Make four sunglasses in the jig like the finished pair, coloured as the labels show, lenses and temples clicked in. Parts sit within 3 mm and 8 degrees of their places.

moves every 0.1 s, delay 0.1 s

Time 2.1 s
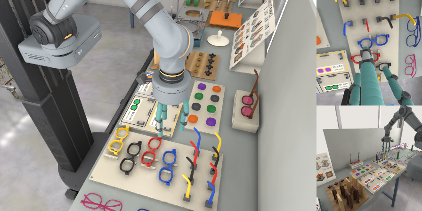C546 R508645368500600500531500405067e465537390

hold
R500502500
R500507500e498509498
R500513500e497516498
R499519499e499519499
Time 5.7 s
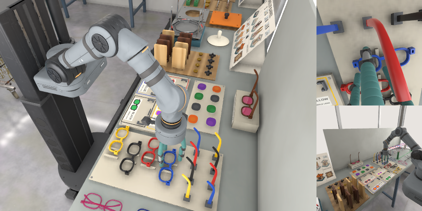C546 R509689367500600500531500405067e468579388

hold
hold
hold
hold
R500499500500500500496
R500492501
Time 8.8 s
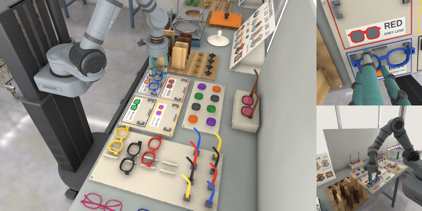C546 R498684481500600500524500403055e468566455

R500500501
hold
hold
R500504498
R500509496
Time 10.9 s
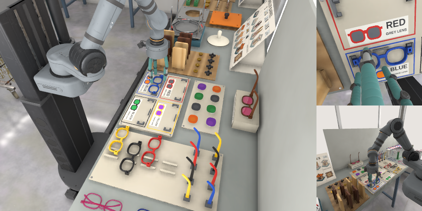C546 R497686480500600500524500403064e469566456

R497488460499501499500
R496497451
R496501447499500499500
R496501446498500499500
R495501445498501499500
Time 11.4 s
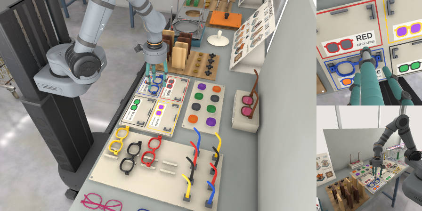C546 R496680459502600499523499403067e462561441

R495501445498501499500
R496501446498500499500
R496501446498500499500
R496501446498501498500
R496501446
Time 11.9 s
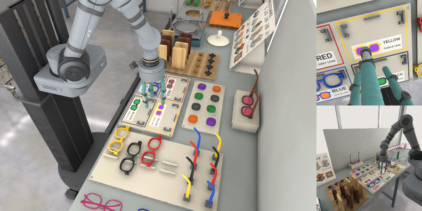C546 R494681429504600497523496403067e457560424

R495501445498501499500
R496501446497501499500
R496501446
R496501445498500498500
R496501446498500498500
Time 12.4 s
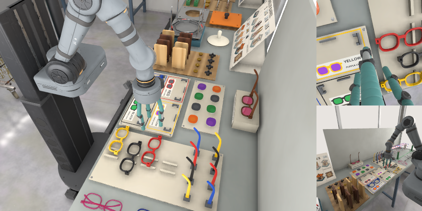C546 R491682399506600495521493403067e452561409

R496500447497501498500
R496500452
R497501459
R498501470
R499500482498500499500
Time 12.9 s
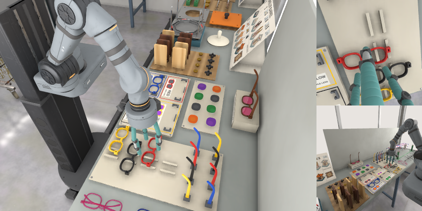C546 R489682372509599493521491403067e449564395

R499499493
hold
R500500500
hold
R501502500
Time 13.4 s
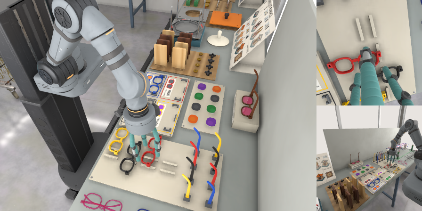C546 R489682367510599491520489403067e448564393

R501507500
R500512500501501501500
R500514500e505508495
R500512500e504508496
R500508501e503505498
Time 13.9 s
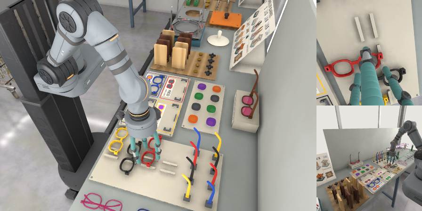C546 R489687367508599492520490402067e451567391

R500504501
hold
hold
R500501499500500500484
hold
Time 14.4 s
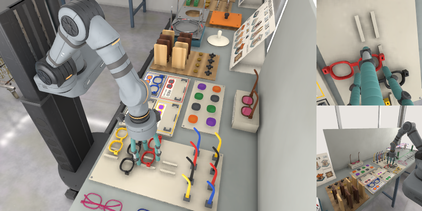C546 R489689367509599492520490402067e451569390

hold
R502501501
hold
hold
R501500501
R501493502
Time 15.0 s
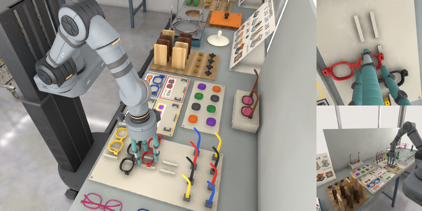C546 R489689367508599491520490402055e451569390

R502485505
R506478516501500500500
R511479529501500501500
R516488542501499502500
R518498549
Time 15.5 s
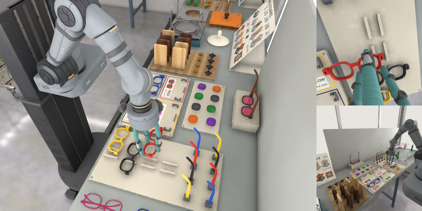C546 R492681374508599492520491402055e449564396

R519503551502500502500
R519504551
R519504552502499501500
R518503552502499501500
R519503552502499501500
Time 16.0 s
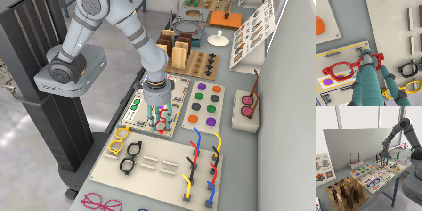C546 R502681402505600494521493402055e459563411

R519504552502499501500
R519504551502499502500
R519503550
R519503551502500501500
R518503550502499501500
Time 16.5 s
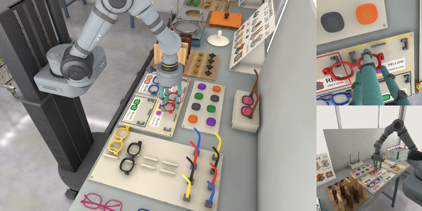C546 R512683430502600497522496403055e471566427

R516503545502499501500e514511523
R514502539
R510501528502500500500
R507501518
R504501509
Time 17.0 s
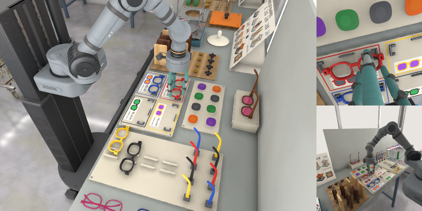C546 R520684453500600499523499403055e479571440

R502500503
R501500501
hold
hold
hold
R500504500
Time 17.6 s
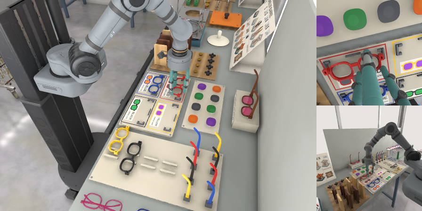C546 R521685455500600500523500403055e480571441

R500508500500502500500
R500509500
R500507501501502500500
R500504500
R500503500500500500500
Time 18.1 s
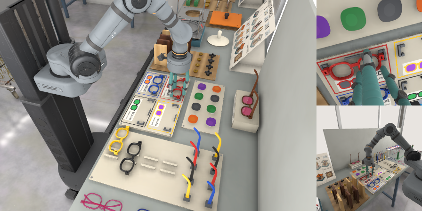C546 R521688456500600500520500402055e481573441

hold
hold
hold
R500500500500500500510
R500500500500500500508
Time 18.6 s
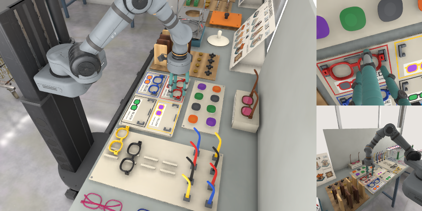C546 R521689456500600500520500402055e482574442

hold
hold
R500499500
R500492499
R499484498500500500504
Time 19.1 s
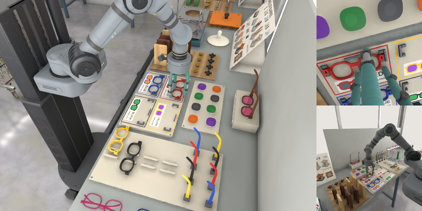C546 R521689456500600500520500402063e481573442

R493480489
R486482477
R479490464
R475498456500499500500
R473501453
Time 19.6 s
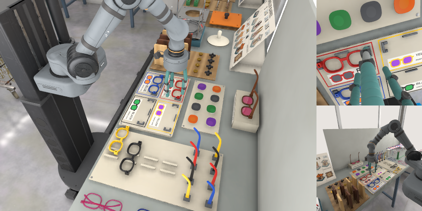C546 R515680446500600500520500402067e473567434

R473502452
R472502452
R472501452500499501500
R473501452
R473502452
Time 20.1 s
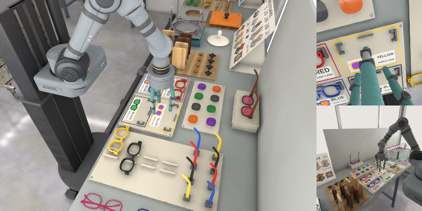C546 R500681420500600501522500402067e461563418

R473501453
R472501453
R473501453499499500500
R473502453
R475501456
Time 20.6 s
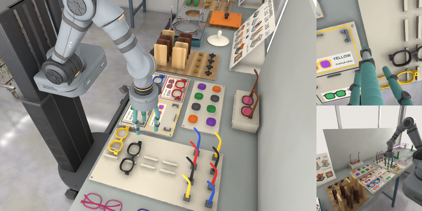C546 R486682394501600501523501403067e450562403

R478501463499500501500
R485501475
R492501485
R496500493
R499500498
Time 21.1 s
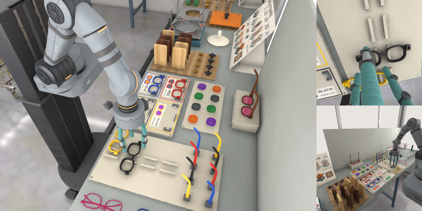C546 R476683376500600501523501403067e443562394

hold
hold
hold
R500506500
R500511500
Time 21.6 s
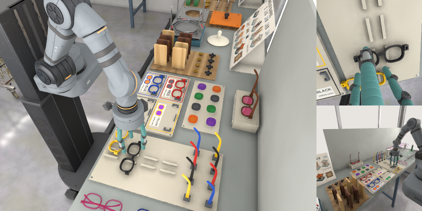C546 R475683376500600500523500403067e443562394

R500512500
R501510501
R500507501
R500505500
hold
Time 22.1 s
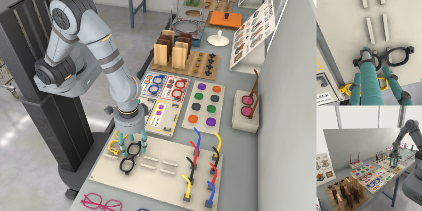C546 R475688376500600500523500403067e447565392

hold
R500500500500500500484
hold
hold
hold
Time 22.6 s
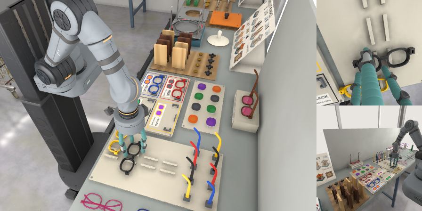C546 R475689376500600500523500403058e447565392

hold
hold
R500498501
R500491502
R500484506
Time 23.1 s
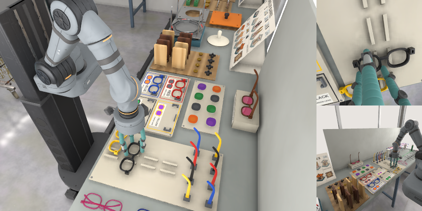C546 R475688376500600500523500403055e447565392

R503482519
R506485534
R508493546e499493525
R508501553e505496526
R507504555
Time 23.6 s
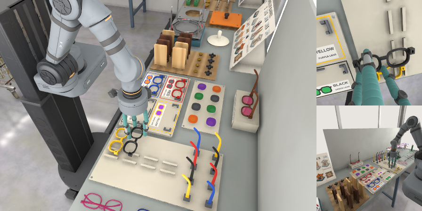C546 R478681393500600499523499403055e444560402

R509505555
R509505556
R508505555e510502527
R507504550
R506503544
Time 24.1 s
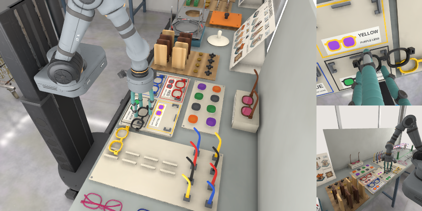C546 R482684422499600498523498403055e451560418

R506503533
R504502521
R501501510
R500500504501500499500
hold
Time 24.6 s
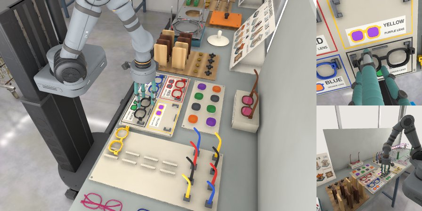C546 R484685435500600499523500403055e455561426

hold
hold
R501504499
R501509499
R501510500
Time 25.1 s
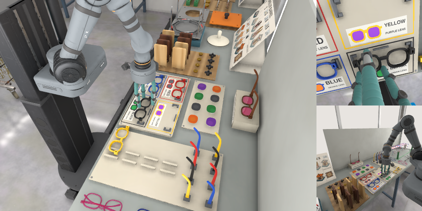C546 R484686435500600500523500403055e455561426

R500508500
R500505500
R500503500
hold
hold
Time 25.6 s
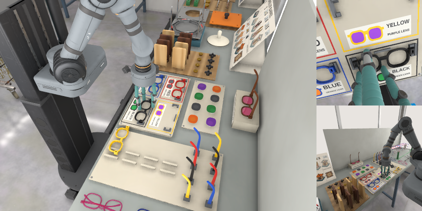C546 R484689435500600500523500403055e458563427

hold
R500500500500500500510
R500500500500500500508
hold
hold
R500496499
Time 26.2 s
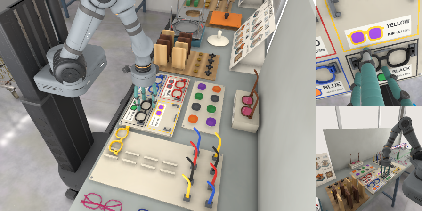C546 R484689435500600500523500403063e458563427

R500489499
R497483495
R493480486499499501500
R487485474499499501504
R482494462498499501500e477497479
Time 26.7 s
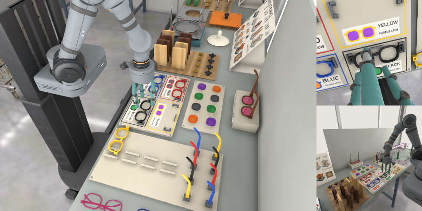C546 R482681431500600499524499403063e452559424

R478500455498499501500e477501476
R477502453498499501500e480500477
R477502453498498501500e481500478
R478502453497498501500e479502479
R478501453497499501500e481501480
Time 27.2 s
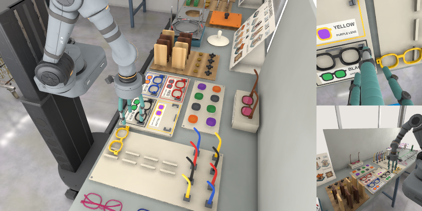C546 R470682406498600497527497404067e440559412

R476501453497499501500e484501480
R479502457497499501500
R482501462497499501500
R486500471
R491500481498499500500
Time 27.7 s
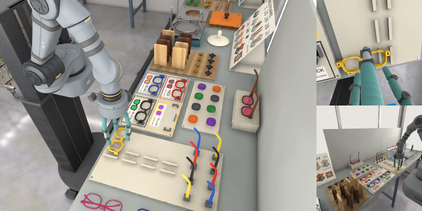C546 R459682383497600493529494404067e431559401

R496500489
hold
hold
hold
hold
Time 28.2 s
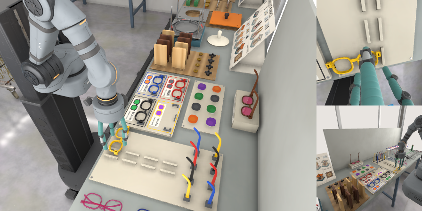C546 R457682379498600491530492405067e429559399

R500507501
R500513501500501501500
R500513500
R501511500
R500507501
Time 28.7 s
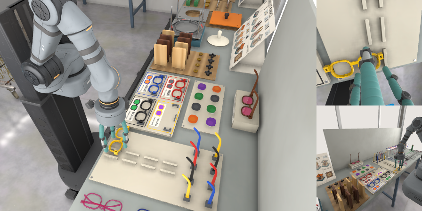C546 R457687379496600491529493405067e433562397

R500504501
R500502500
hold
hold
R500500500500500500484
hold
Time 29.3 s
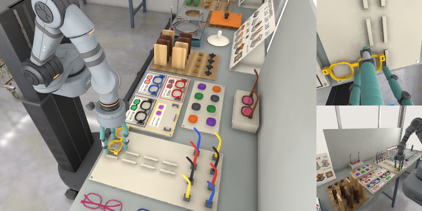C546 R457689380497600491529493405067e435563397

hold
hold
hold
hold
R500498500500500500496
R501491500
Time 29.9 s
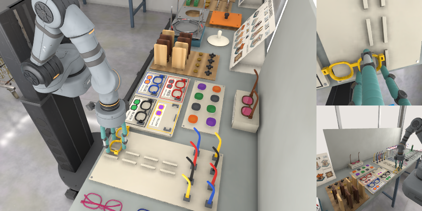C546 R457689380497600491529493405055e435563397

R504484502
R516482510501501500500
R528485517502501499500
R539493523502501499500
R545501527502501499500
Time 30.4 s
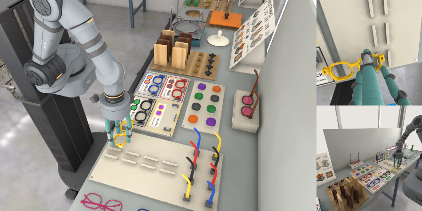C546 R464681384497600493528494404055e434560401

R547505529502501499500
R548505529503502499500
R547504528503502498500
R546504527503501498500
R542504525502501498500
